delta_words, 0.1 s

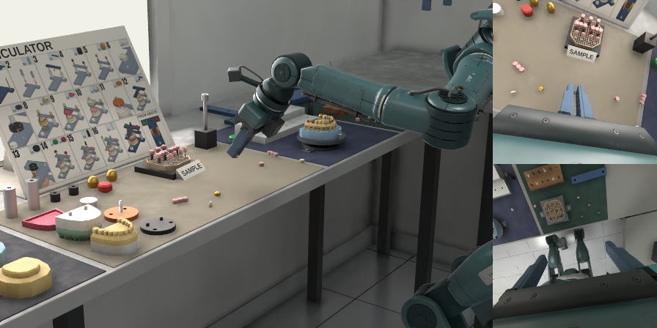R 473 262 2058, 0 100 0, 61 0 79, 110. L -21 480 1539, -50 82 29, 49 0 87, 7. Base. Camera 553, 0 31 95, 100 0 0

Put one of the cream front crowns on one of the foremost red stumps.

R right 0 L right 16 up 12 away 19 cw 8 open 1
